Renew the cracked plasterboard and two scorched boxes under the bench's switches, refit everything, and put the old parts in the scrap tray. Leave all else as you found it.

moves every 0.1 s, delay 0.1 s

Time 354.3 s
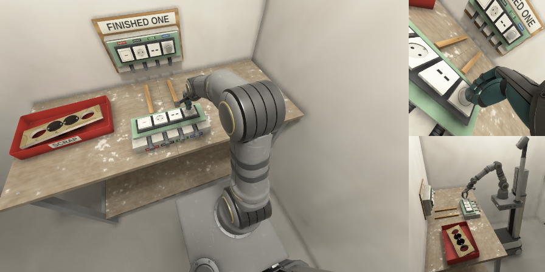C555 R482634383499600501466499594010t513528604i520551605m505550605e519550295

R501516500
hold
hold
Rt500501500
hold
Rm501501500
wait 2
R501512500
R501509500i501500500m500501501
R501505500
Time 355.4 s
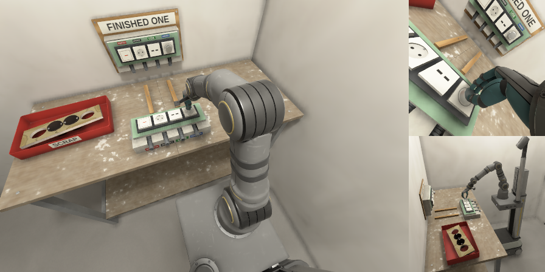C555 R482634383499600501466499594011t513527604i520551605m506551605e518550296

R501501499m499501501
R501498499t499502500
R501495500
R501491500t499500500i499500500
R500489501t500499500m500499499
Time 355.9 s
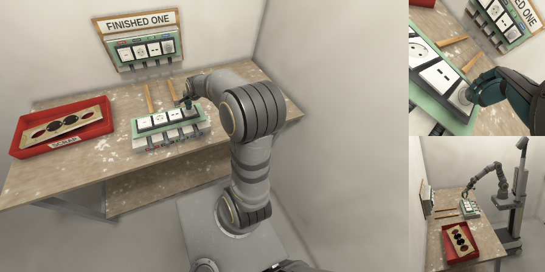C556 R482633382500600500466500594010t512529604i521550605m505552606e519550294

R500492500
hold
hold
hold
R504484501t500497500i500503500m500503500
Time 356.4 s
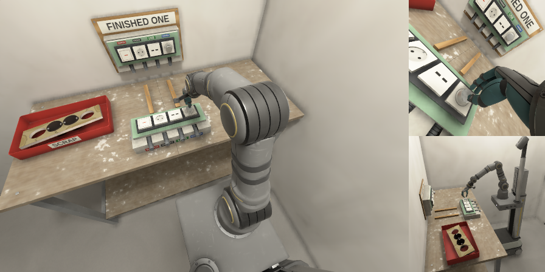C556 R482630382500600500466500594010t512528604i520551605m505551605e519549293

R511470503t500491500i500509500m500509500
R527463507t500486500i500514500m500514500
R544469511t501483500i500517500m500517500
R555481514t501482500i500518500m500517500
R557490515t500482500i500518500m500517500
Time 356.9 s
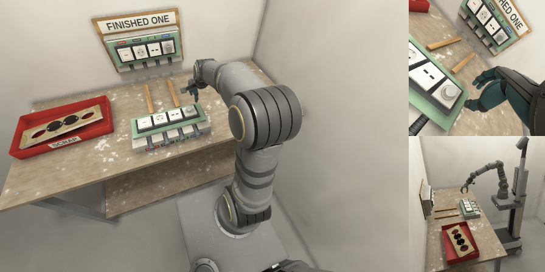C556 R489620384500600500466500594036t512515605i520564605m505564605e522548290

R549497513t500482499i500517499m500518500
R538500510t500485498m500515500
R522500506i500508499
hold
hold
